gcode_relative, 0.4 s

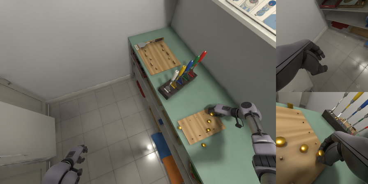R 365 -600 37, 0 0 -100, 70 71 0, 17, tips 15 31 124, 22 64 125, 5 62 126, -11 40 59, -27 37 55. L 195 337 73, -21 0 -98, -98 4 21, 26, tips 15 -26 124, 22 -68 126, 5 -68 126, -11 -40 66, -27 -38 59. Base. Camera 221 -7 851, 44 -5 -90, -11 -99 0

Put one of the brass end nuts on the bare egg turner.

T1 G91 G1 X-0.1 Y0.6 Z26.3 A0.0 B0.0 C0.0 S1.8
T1 M100 (thumb) 0.2 3.2 -0.3
T1 M100 (index) 0.0 -1.2 -0.8
T1 M100 (ring) -0.1 1.3 -2.3
T1 M100 (little) 0.0 1.0 -2.2
T2 G91 G1 X0.0 Y0.0 Z0.0 A0.0 B0.0 C0.0 S26.7
